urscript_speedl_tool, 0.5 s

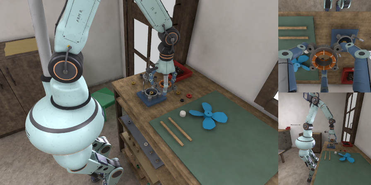R 124 510 680, 1 100 -1, -2 1 100, 94, tips 0 -57 147, 47 26 147, -48 26 147. Base. Camera 666, 1 63 77, 100 -1 0

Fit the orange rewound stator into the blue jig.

speedl(in_tool([0.100, 0.150, 0.010, 0.00, 0.01, 0.00]), a=5)
rq_move(112)
set_thumb([0.000, 0.000, 0.000])
set_index([0.000, 0.000, 0.000])
set_middle([0.000, 0.000, 0.000])
set_base([0.000, 0.000, 0.000])
